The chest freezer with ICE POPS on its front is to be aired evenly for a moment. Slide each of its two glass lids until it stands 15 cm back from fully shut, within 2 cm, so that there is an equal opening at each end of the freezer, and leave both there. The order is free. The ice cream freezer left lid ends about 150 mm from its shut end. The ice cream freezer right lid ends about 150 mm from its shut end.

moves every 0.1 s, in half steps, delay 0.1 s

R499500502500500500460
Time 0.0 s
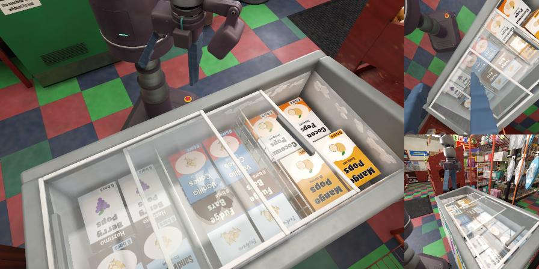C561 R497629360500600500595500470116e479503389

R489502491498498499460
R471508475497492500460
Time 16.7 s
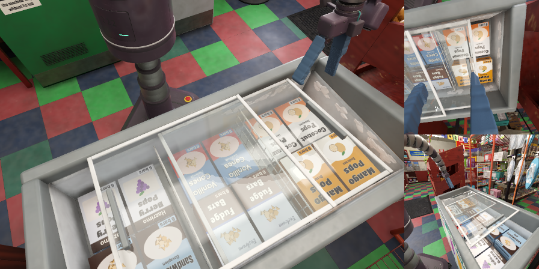C561 R604654389511597478589501546116e548547421

done
